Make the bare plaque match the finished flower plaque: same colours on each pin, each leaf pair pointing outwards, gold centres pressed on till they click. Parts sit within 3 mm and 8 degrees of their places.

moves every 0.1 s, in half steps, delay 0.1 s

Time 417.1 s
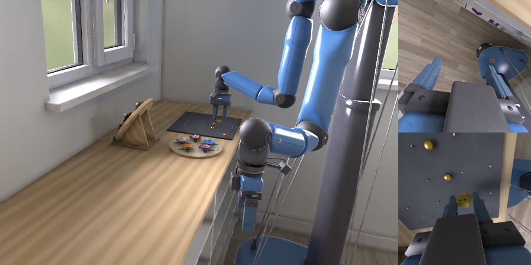C520 R529640668500600501597500474035e598594627 L534632452500600500501500600094e587592509

R466500361498492501500
R466502364497492500500
R467502372497494500500
R470500386497494500500
R476500409
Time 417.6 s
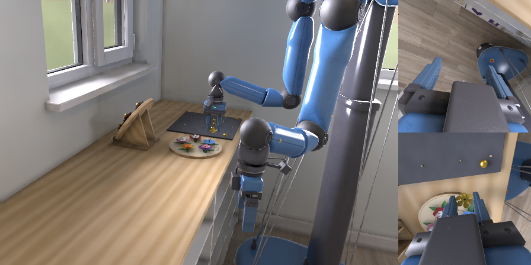C520 R521640632501600501598500481035e599594627 L534632452500600500501500600094e587592509

R482500432498496501500
R489500460
R496500483
R498500494
hold
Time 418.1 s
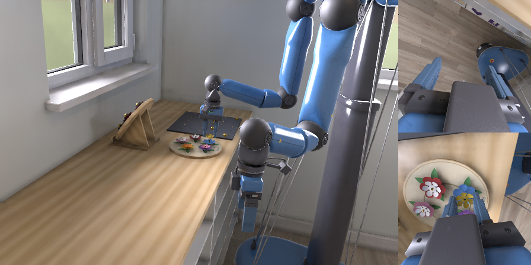C520 R518640619500600500599500483035e596594627 L534632452500600500501500600094e587592509

hold
hold
hold
R501504502
R501510502
R500512500
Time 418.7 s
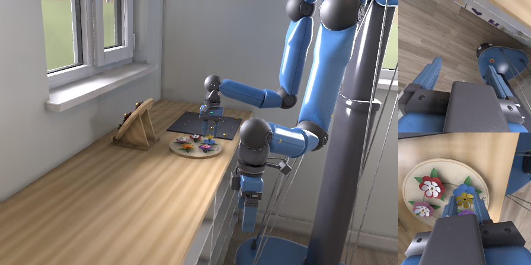C520 R518641619500600500599500483035e596594627 L534632452500600500501500600094e587592509

R500512500
R500512500
R500512500
R500510500
R500506500500500500510
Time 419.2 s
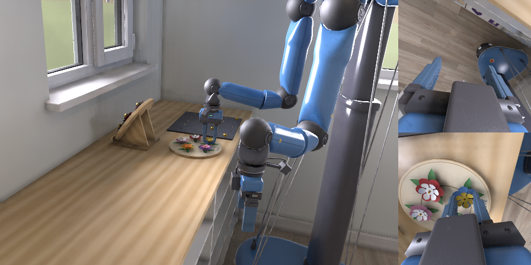C520 R517644619500600500599500483035e597594627 L534632452500600500501500600094e587592509

R500504500500500500505
hold
hold
hold
hold
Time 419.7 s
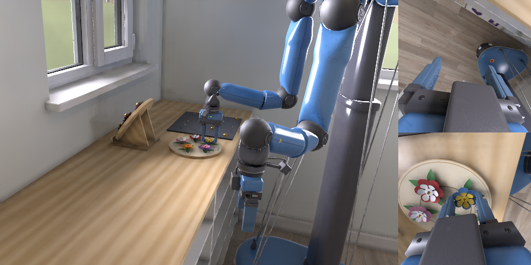C520 R517645619500600500599500483040e597594627 L534632452500600500501500600094e587592509

hold
hold
R501490502
R501482502500498500482
R505482506500488500500
R510488513500476500500
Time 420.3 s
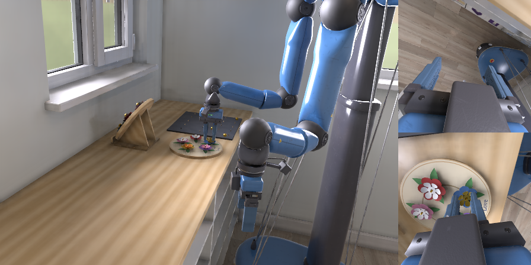C520 R518642619500600500599500487022e597594627 L534632452500600500501500600094e587592509

R515494522500460500500
R519498531500444500500
R524500537500430500500
R528500542500420500500
R531500545500414500500
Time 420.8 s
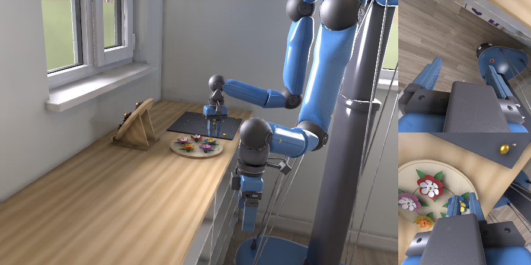C520 R524641628500600500591500542022e603593627 L534632452500600500501500600094e587592509

R529500546500412500500
R529500546502414499500
R531500545502414499500
R531500545502414499500
R531500545503414500500
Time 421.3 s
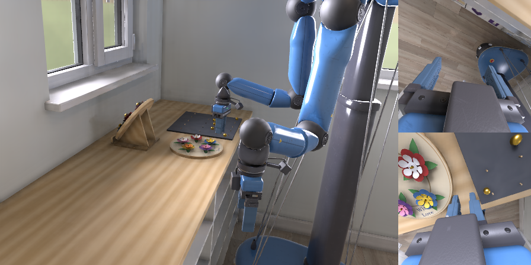C520 R532641641500600500531500595022e609593625 L534632452500600500501500600094e587592509

R527500540501424502500
R521500532500436500500
R516502523502452499500
R511504517502468499500
R505510509502484499500
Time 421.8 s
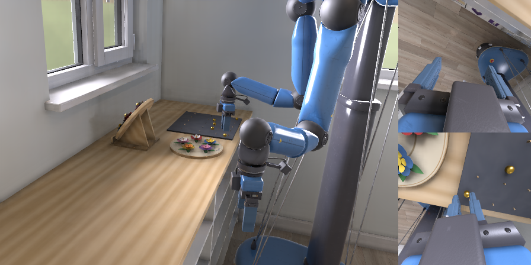C520 R537642649500600500478500597022e612592622 L534632452500600500501500600094e587592509

R501514502
hold
R500502500
hold
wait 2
R501512502
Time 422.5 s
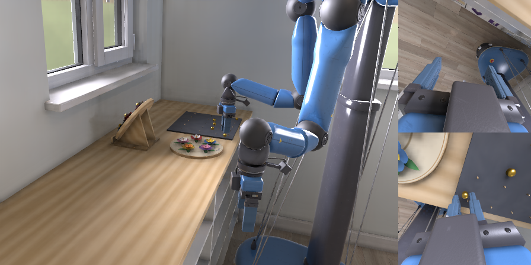C520 R537644649500600500476500597022e612592622 L534632452500600500501500600094e587592509

R501524502
R501522502
R500514500
hold
hold
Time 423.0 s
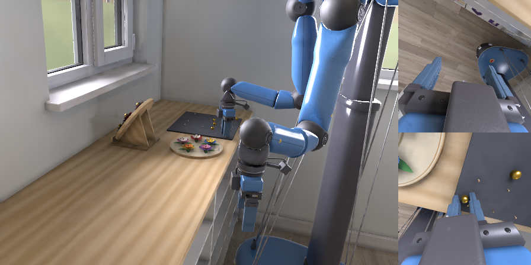C520 R537648649500600500476500597022e612592622 L534632452500600500501500600094e587592509

R500500500498500501485
hold
hold
hold
hold
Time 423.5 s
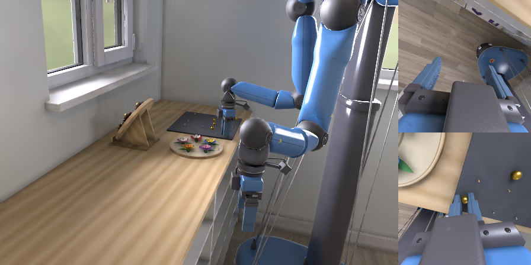C520 R537648649500600500476500597014e612592622 L534632452500600500501500600094e587592509

hold
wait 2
R500490500
R497478500
R485464491
R472454481
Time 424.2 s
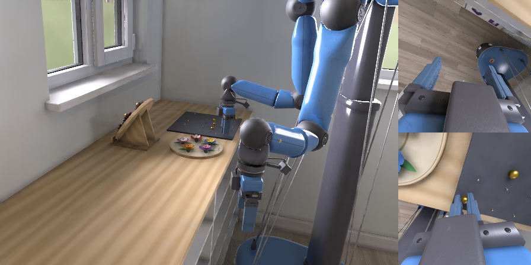C520 R536644648500600500476500597014e611592623 L534632452500600500501500600094e587592509

R452460469
R432472457
R414486446
R402494438
R396498434
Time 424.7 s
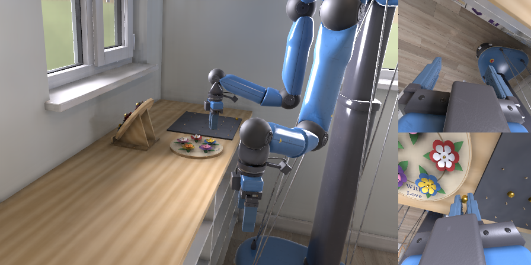C520 R516637636500600500476500597014e594593628 L534631452500600500501500600094e587592509

R396500434
R403500439
R415500445
R432498457
R452498469
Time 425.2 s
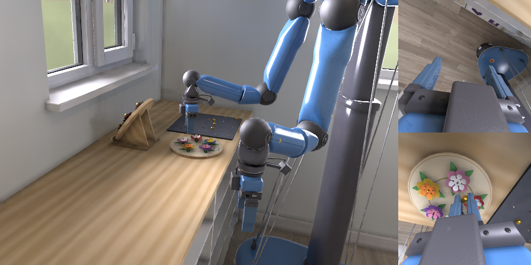C520 R492637620500600500476500597014e571589625 L534632452500600500501500600094e587592509

R471500482
R487500493
hold
hold
hold
hold
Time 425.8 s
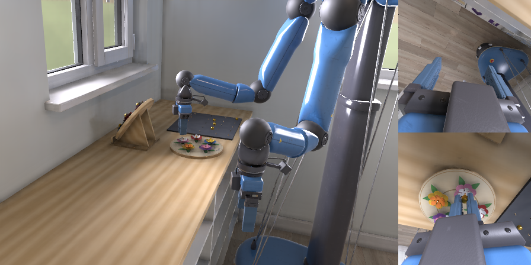C520 R488637618500600500476500597014e567588625 L534632452500600500501500600094e587592509

R500500500
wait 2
R504504502
R507508502500502500500
R506512501500504500500
R503514500
R500514500
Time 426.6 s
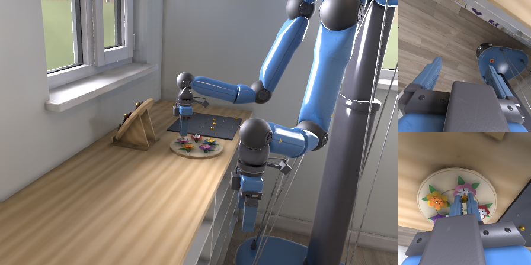C520 R489640618500600500477500597014e568589625 L534632452500600500501500600094e587592509

R500510500
R500508500
R500510500
R500510500
R500508500
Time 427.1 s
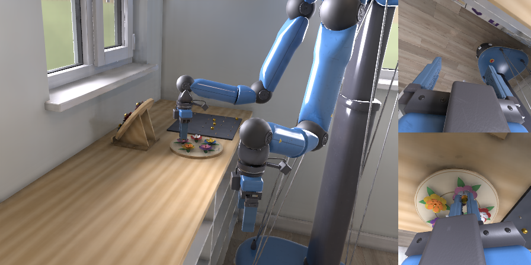C520 R489642618500600500477500597014e568588625 L534631452500600500501500600094e587592509

hold
R500502500
hold
hold
R500506500
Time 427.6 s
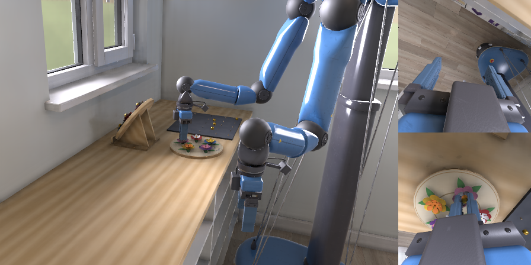C520 R489643618500600500477500597014e569589625 L534632452500600500501500600094e587592509

R500512500
R500518500
R500522500
hold
hold
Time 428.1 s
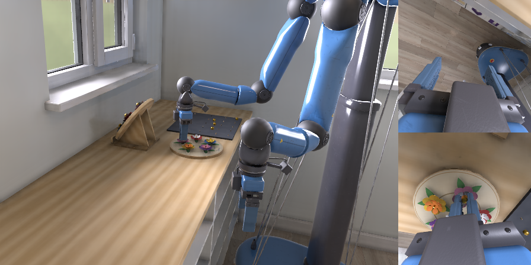C520 R489643618499600500477500597014e568588625 L534631452500600500501500600094e587592509

R500512500
R500504500
R500498500
R500494500
hold
